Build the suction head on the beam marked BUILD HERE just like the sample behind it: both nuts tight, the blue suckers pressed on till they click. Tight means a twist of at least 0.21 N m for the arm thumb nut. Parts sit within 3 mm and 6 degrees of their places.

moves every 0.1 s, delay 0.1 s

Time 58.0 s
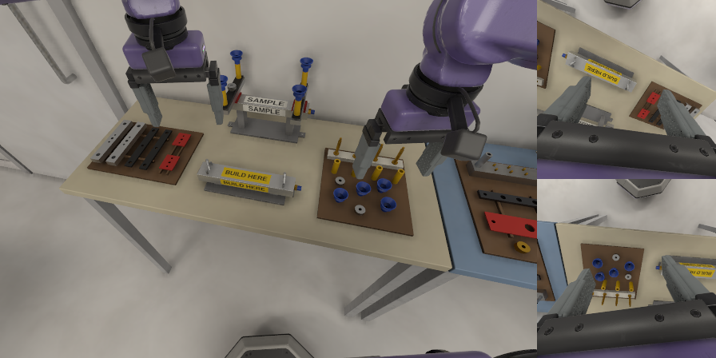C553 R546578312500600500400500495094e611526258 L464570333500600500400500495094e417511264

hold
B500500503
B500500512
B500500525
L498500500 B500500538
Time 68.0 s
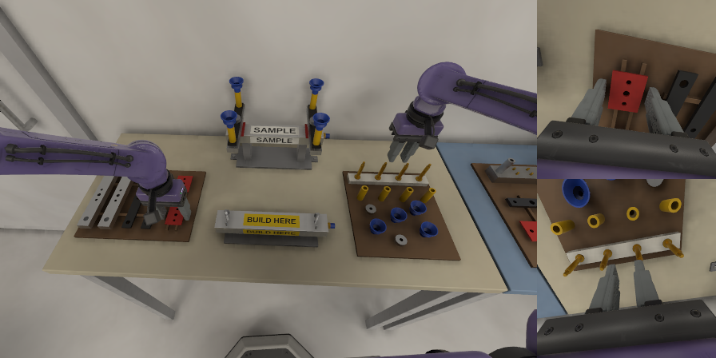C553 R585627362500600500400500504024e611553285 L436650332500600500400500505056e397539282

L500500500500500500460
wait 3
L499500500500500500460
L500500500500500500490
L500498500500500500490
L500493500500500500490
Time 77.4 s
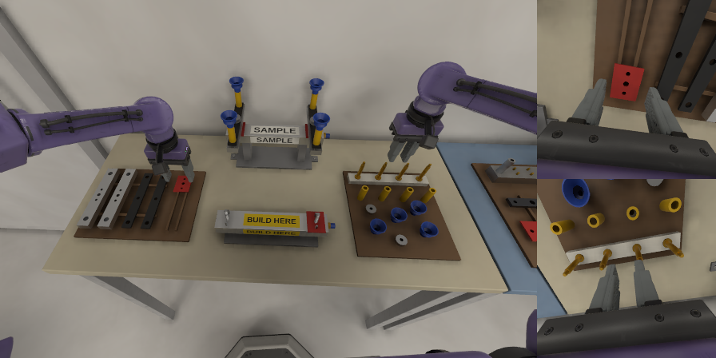C553 R585627362500600500400500504024e611553284 L435643358500600500400500504055e399552291

hold
hold
hold
L500505500
L500510500
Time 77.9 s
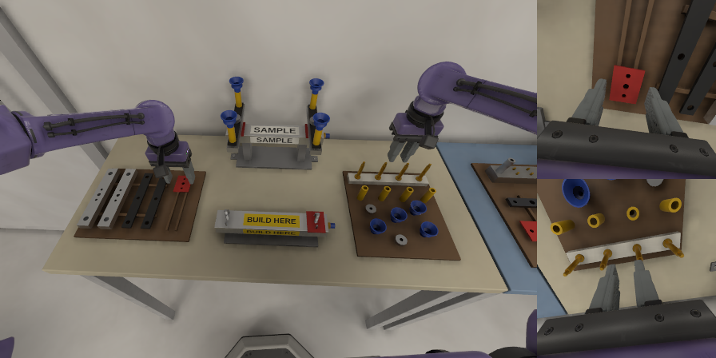C553 R585627362500600500400500504024e611553285 L435644358500600500400500504055e400553291

L500515500
L500516501
L500513500
hold
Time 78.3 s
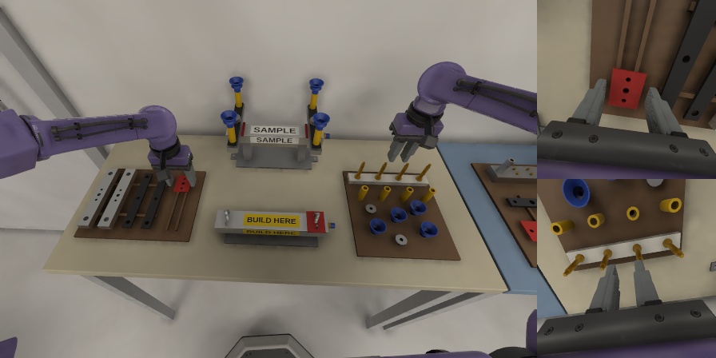C553 R585627362500600500400500504024e611553285 L435648358500600500400500504055e400555292

L500503500
hold
hold
L500500500500500500460
L500500500500500500460
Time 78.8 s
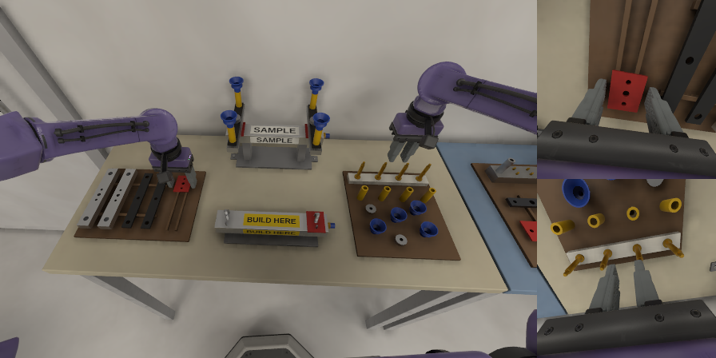C553 R585627362500600500400500504024e611553285 L435650358500600500400500504055e401556292

L500500500500500500460
L500500500500500500490
L500497500500500500490
L500491499500500500490
L504482497
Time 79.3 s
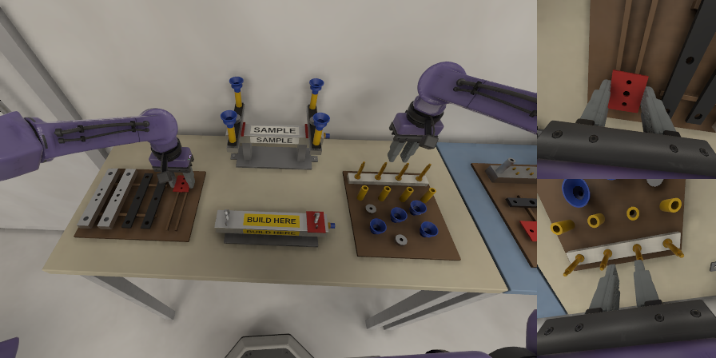C553 R585627362500600500400500504024e611553285 L435650358500600500400500504044e401556292

L509472492e495485492
L519467483
L530467473
L539471464
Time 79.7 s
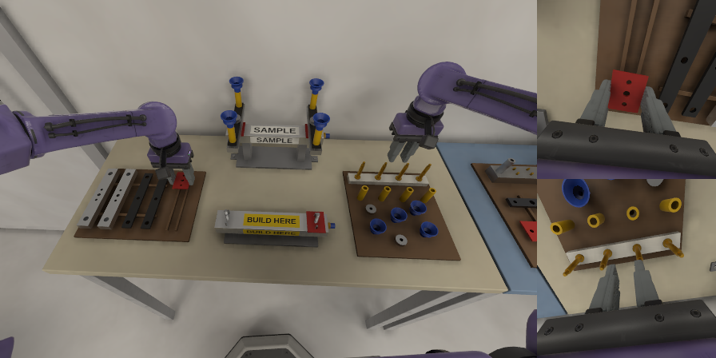C553 R585627362500600500400500504024e611553284 L438643356500600500400500504044e400552290

L545475458
L548478456e509474492
L550479455e512476493
L550480455e514477494
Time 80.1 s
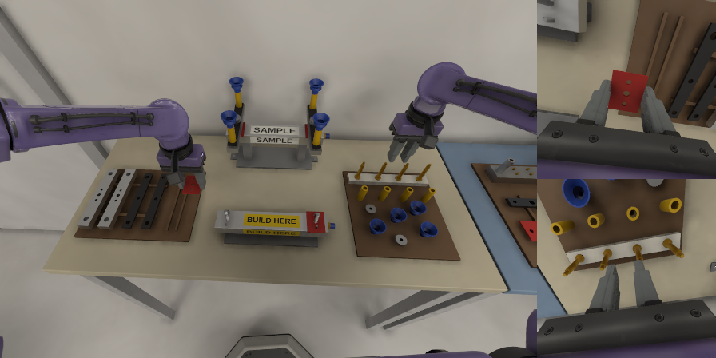C553 R585627362500600500400500504024e611553285 L450635345500600501400500504044e401543287

L549480455e517476494
L544483459e518478496
L537488465e517483497
L527496474e514490500
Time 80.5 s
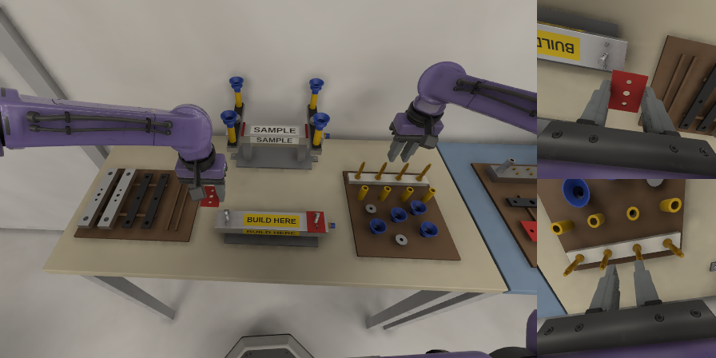C553 R585627362500600500400500504024e611553285 L465628332500600501400500504044e406535286

L517505484
L509508491
L504507496
hold
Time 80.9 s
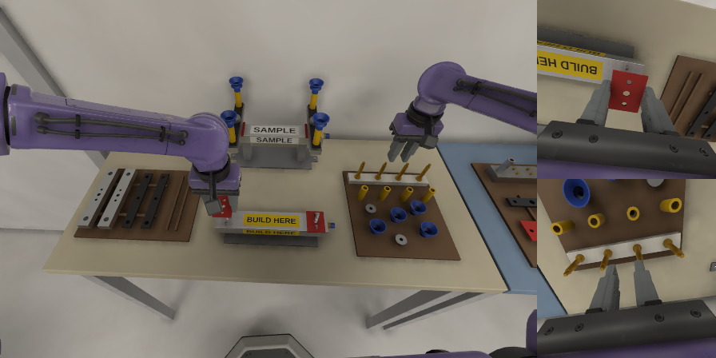C553 R585627362500600500400500504024e611553285 L472628325500600500400500504044e409533286

hold
hold
L500500500
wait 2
L500501500
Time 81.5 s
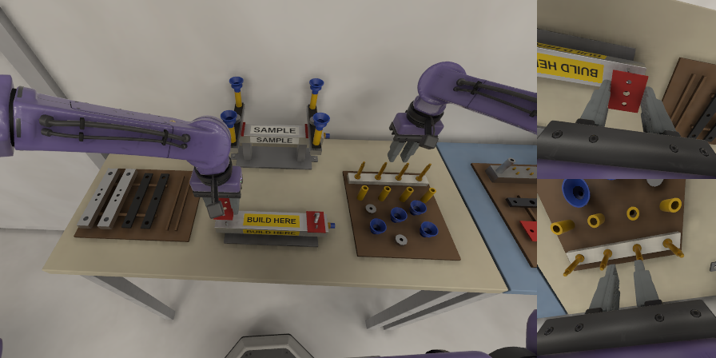C553 R585627362500600500400500504024e611553285 L472629325500600500400500504044e410533286

L500503500
L500505500
L500507500
L500508500
L500508500
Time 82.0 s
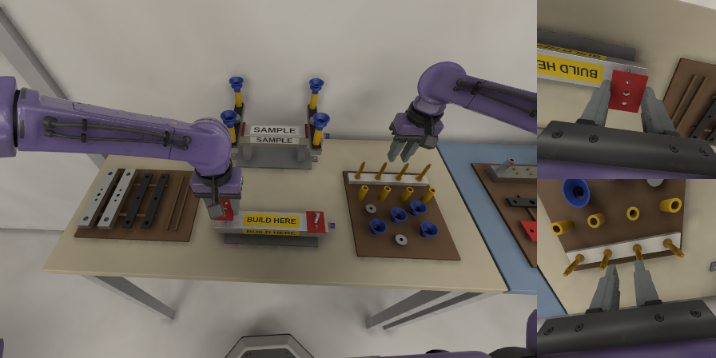C553 R585627362500600500400500504024e611553285 L472630325500600500400500504044e410534287

L500508500
L500508500
L500508500
L500508500
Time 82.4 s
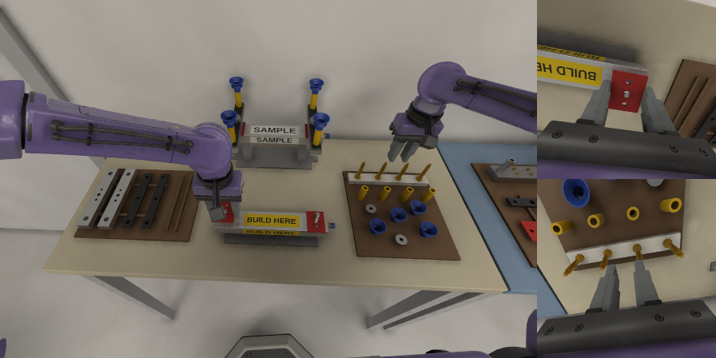C553 R585627362500600500400500504024e611553285 L472633325500600500400500504044e411535288

L499508500
L500508500
L500508500
L500508500
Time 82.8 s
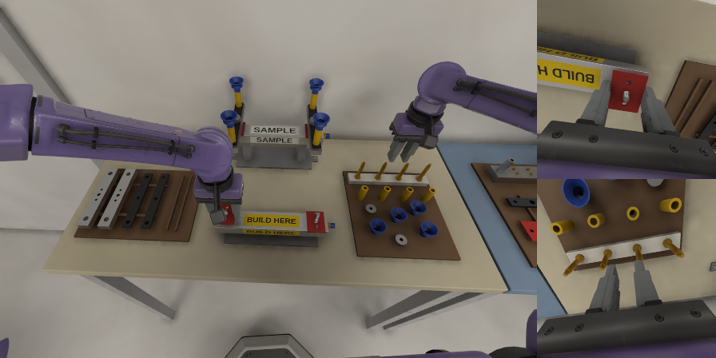C553 R585627362500600500400500504024e611553285 L472635325500600500400500504044e411535288

L500508500e499505503
L500508500e499505503
L500508500e499505503
L500508500e500505503
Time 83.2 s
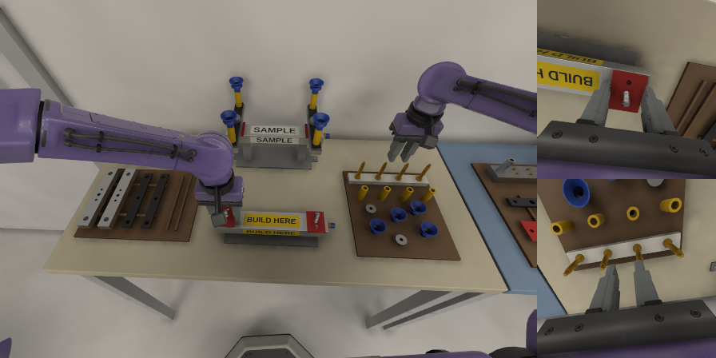C553 R585627362500600500400500504024e611553285 L472638325500600500400500504044e412537289

L500508500
L500506500
hold
hold
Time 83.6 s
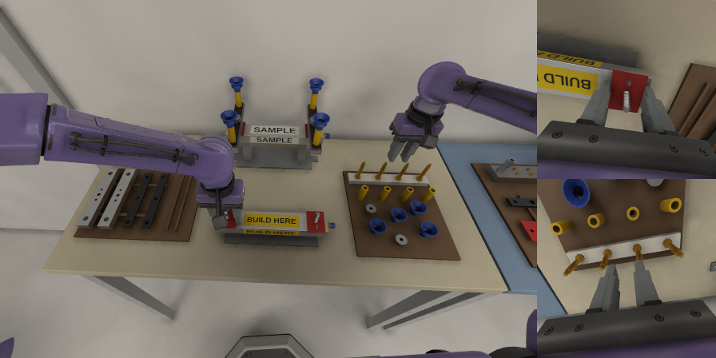C553 R585627362500600500400500504024e611553285 L472640325500600500400500504044e412538290

hold
hold
L500501499500501500514
L500500499500501500512
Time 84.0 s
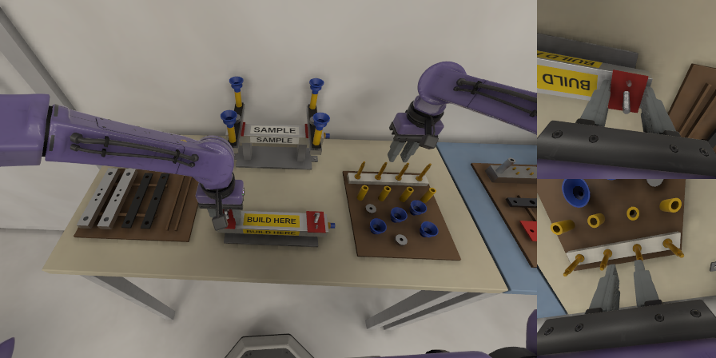C553 R585627362500600500400500504024e611553285 L472641325500600500400500504045e412538290

hold
L500500500500500500500
L500497500
L500492500
L499480500
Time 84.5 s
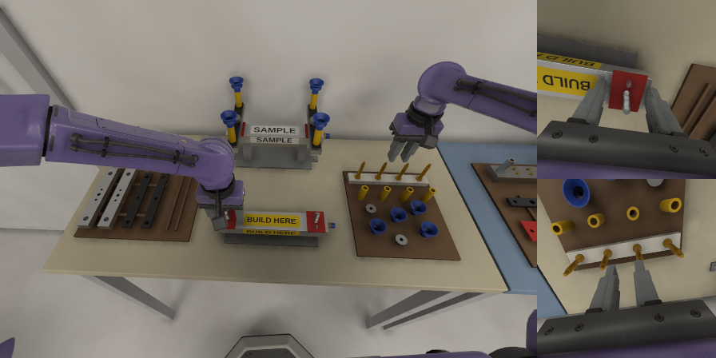C553 R585627362500600500400500504024e611553285 L472641325500600500400500505056e412538290

L498466500
L492458502e486484483
L482459504e479487481
L467471508500500500503e471495481
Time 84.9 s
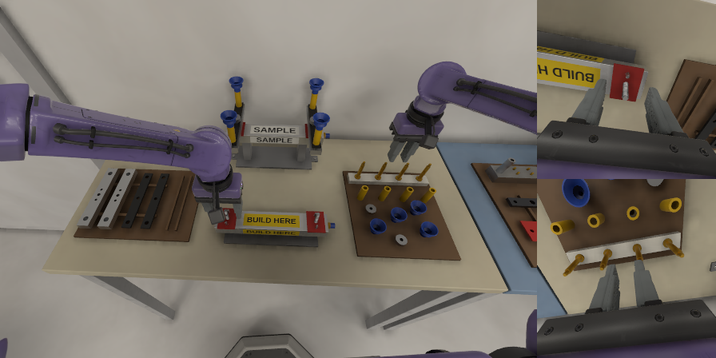C553 R585627362500600500400500504024e611553284 L472633325500600500400500505056e410534287

L452487513e466504482
L441501516500500500493e462511482
L435510517e461517483
L433514517e463519483
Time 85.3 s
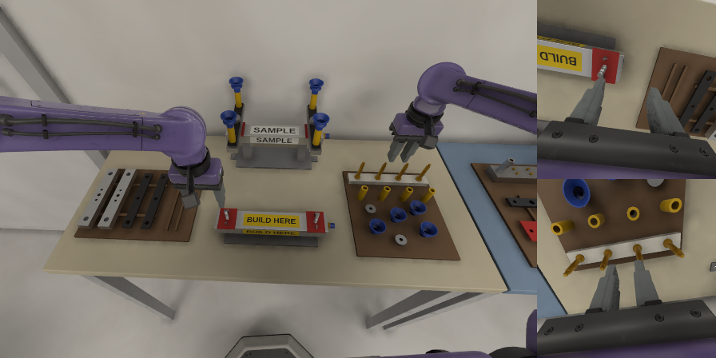C553 R585627362500600500400500504024e611553285 L460626328500600500400500505052e400534281

L432516517e465521483
L432516517500500501496e469521484
L431516517e471522484
L431516517e474522485
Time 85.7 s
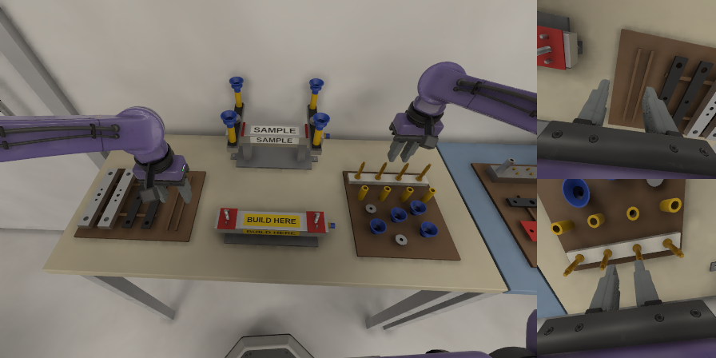C553 R585627362500600500400500504024e611553285 L439630334501600500400501505048e389540276

L431516517e477521486
L431516517500499501496e481520488
L432515518e484520490
L434515517e487520493
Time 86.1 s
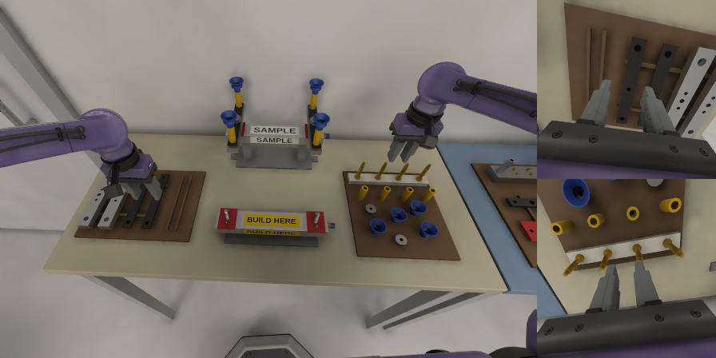C553 R585627362500600500400500504024e611553285 L419635339500600500400500505044e381547271

L438514516
L447512513
L460509510
L474506506500500500503
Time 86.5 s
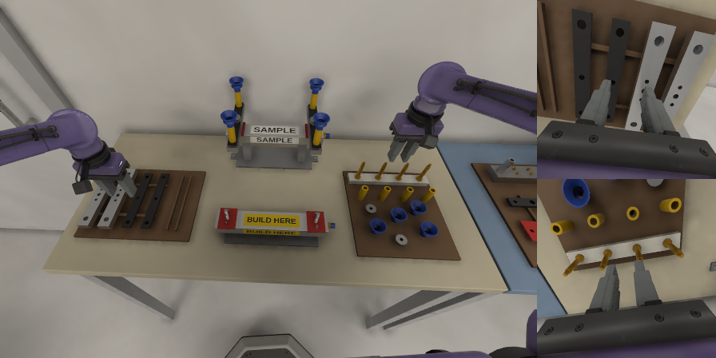C553 R585626362500600500400500504024e611553284 L399640344500600500400500504044e378553270

hold
L494501502500500500495
hold
hold
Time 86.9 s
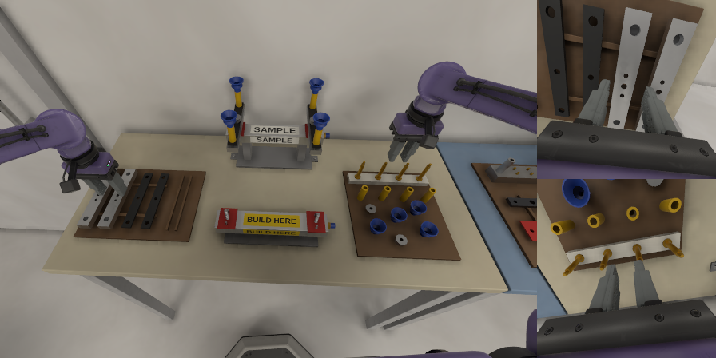C553 R585627362500600500400500504024e611553285 L393641346500600500400500504042e377554270

hold
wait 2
L502503499
L503507499
L504514499
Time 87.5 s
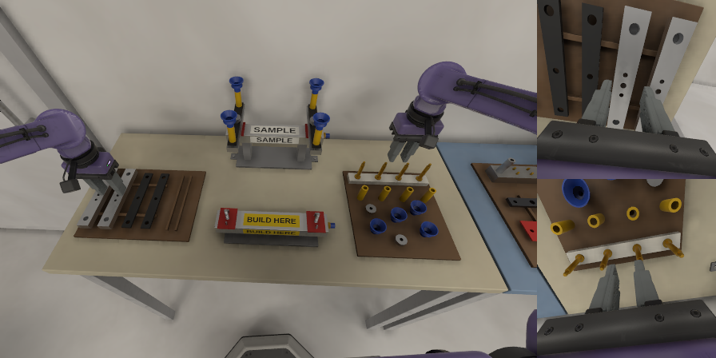C553 R585627362500600500400500504024e611553285 L393641346500600500400500504042e377554270

L504520499
L503520500
L502517500
L501510500
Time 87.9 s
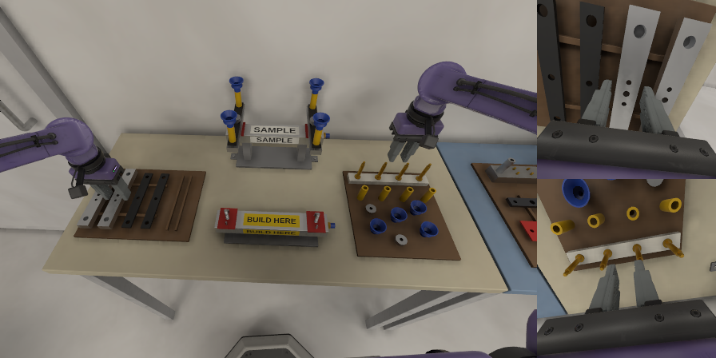C553 R585627362500600500400500504024e611553285 L394647346500600500400500504042e378555272

hold
hold
hold
L500500500500501500460
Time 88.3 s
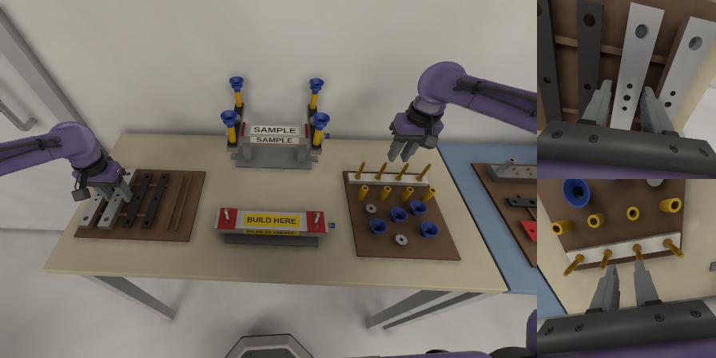C553 R585627362500600500400500504024e611553285 L394649346500600500400500504042e378556272

L500500500500501500460
L500500500500500500470
hold
L500499500
L500494500
L501486500e497498495
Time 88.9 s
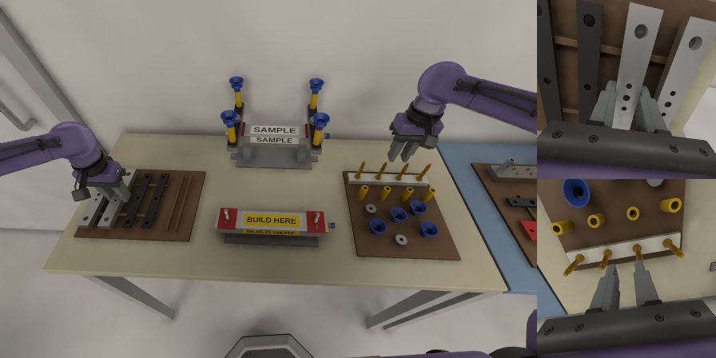C553 R585627362500600500400500504024e611553285 L394649346500600500400500505030e378556272

L507471499
L515459497
L532457494
L548463491
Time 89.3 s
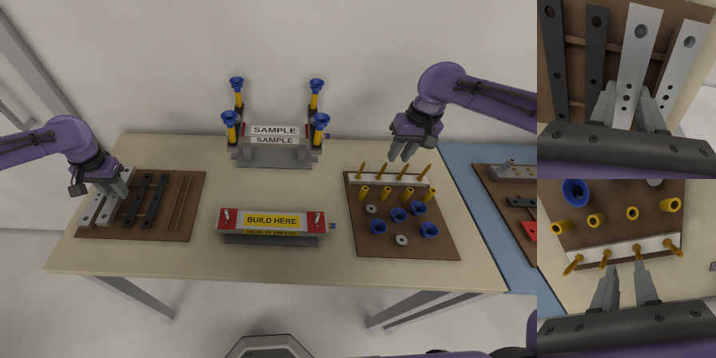C553 R585627362500600500400500504024e611553284 L396643345500600500400500504030e378554270

L562474489e512479505
L569483488e516481511
L572488487e520482515
L574491486e524482518
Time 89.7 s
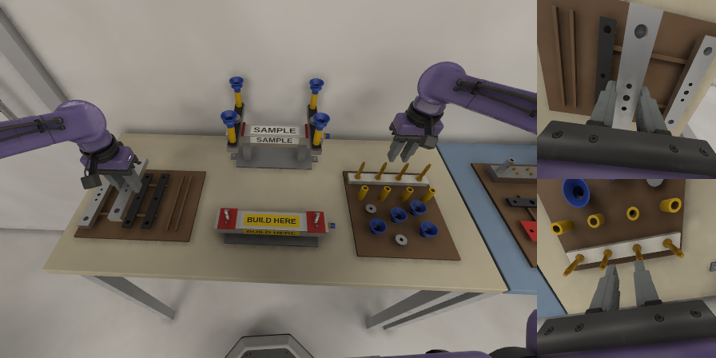C553 R585627362500600500400500504024e611553285 L411633343500600500400500504030e381548271

L574492486e528482520
L575493486e532482522
L575492486e535482522
L575492486e539483523
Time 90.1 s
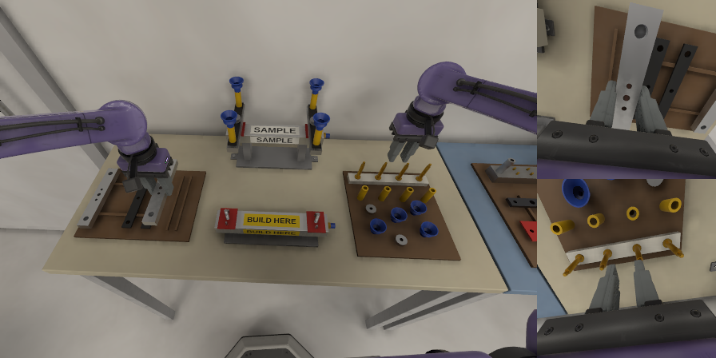C553 R585627362500600500400500504024e611553285 L434631339500600500400500504030e389542277

L574492487e542485522
L574493487e545487522
L574493486e547488520
L575493486e550490519
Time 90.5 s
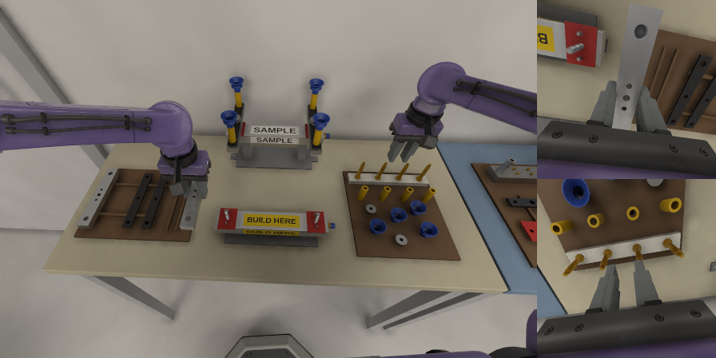C553 R585627362500600500400500504024e611553285 L457629335500600500400500504030e401537284

L575493486e552492517
L575493487e553495516
L574492486e555496513
L574492487e556499511
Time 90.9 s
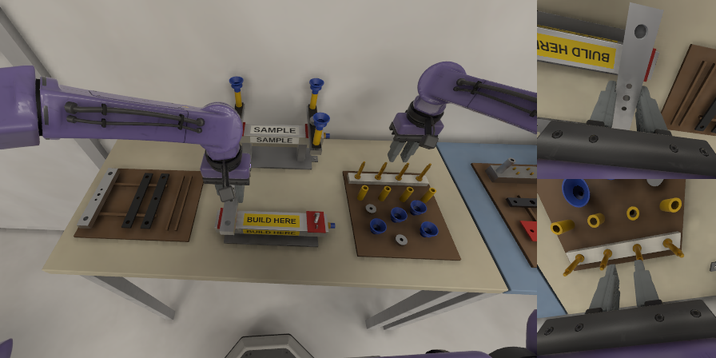C553 R585627362500600500400500504024e611553284 L479627331499600500400500504030e417534289

L574492487e557501508
L575492487e558504506
L574492487e558506503
L572494487e558509501
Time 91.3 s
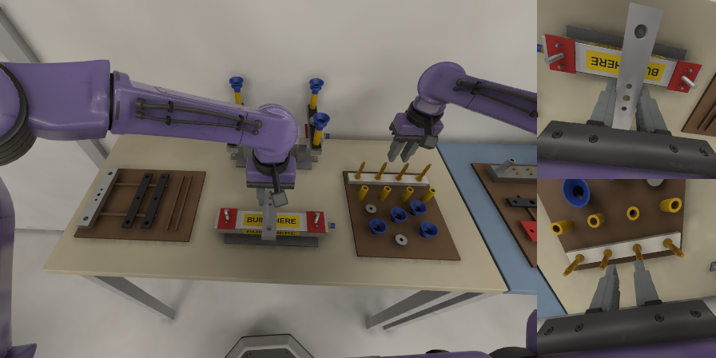C553 R585627362500600500400500504024e611553284 L502625327499600500400499504030e435534292

L564499488e552512499
L552506490e544514499
L534513494e530514501
L519516497e518512502
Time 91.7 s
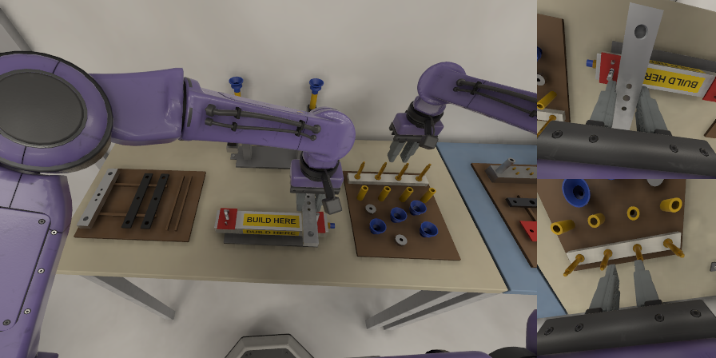C553 R585627362500600500400500504024e610553285 L522624323499600500400499504030e451537292

L508512500
L502507500
hold
hold
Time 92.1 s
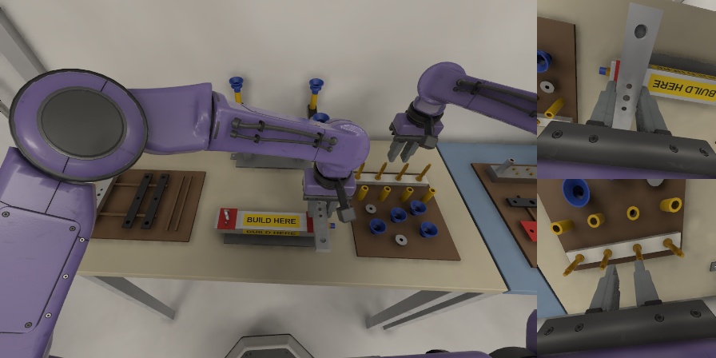C553 R585627362500600500400500504024e611553284 L527629322500600500400500504030e456540293

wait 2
L499500500
L499501500
L500503500
L500505500
L500507500
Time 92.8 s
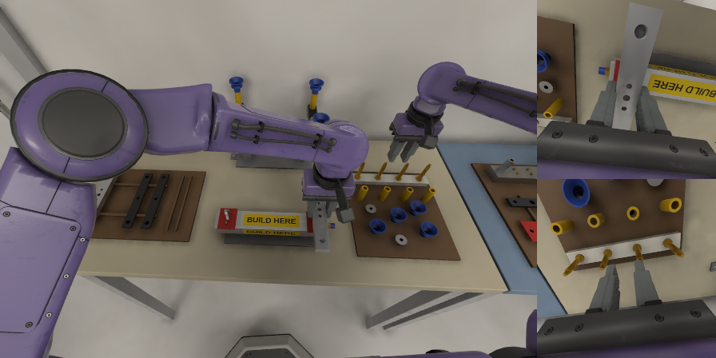C553 R585627362500600500400500504024e611553285 L527629322500600500400500504030e456541293

L500507500
L500507499
L500507499
L500507499
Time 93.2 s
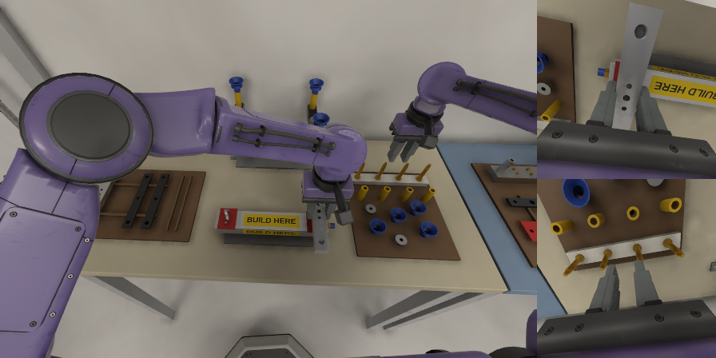C553 R585627362500600500400500504024e611553284 L527631322500600500400500504030e456542293

L500507499
L500507500
L499507500
L499507500
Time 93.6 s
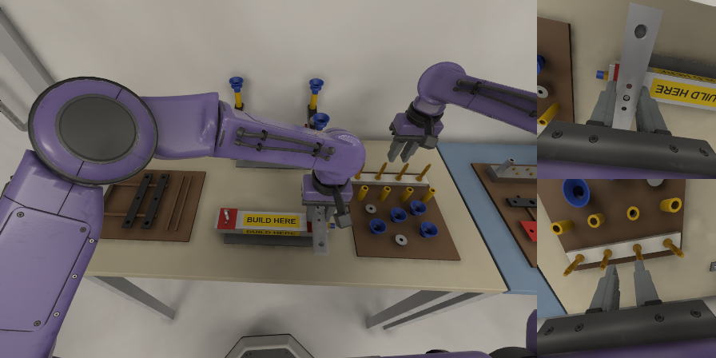C553 R585627362500600500400500504024e611553285 L527634322500600500400500504030e457543294

L499507500
L500507500
L500507500
L500507500
